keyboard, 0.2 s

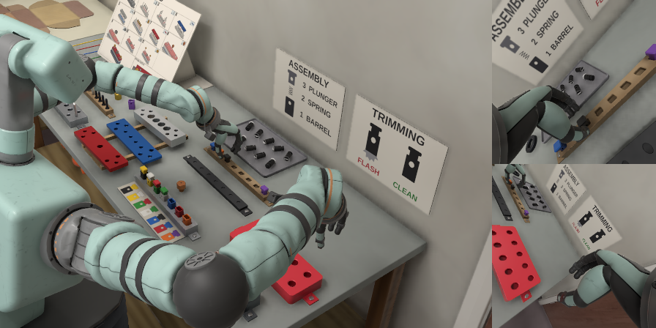R 172 741 780, 0 100 0, 56 0 83, 37, tips 13 14 105, 18 65 105, 3 64 106. L -26 889 1247, 0 100 0, -81 0 -59, 31, tips 13 -17 104, 18 -61 105, 3 -61 105. Base. Camera 934, 2 60 80, 100 -3 0

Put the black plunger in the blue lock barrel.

L> f6 x7 thumb 0 -2 0 index 0 3 0 middle 0 4 0
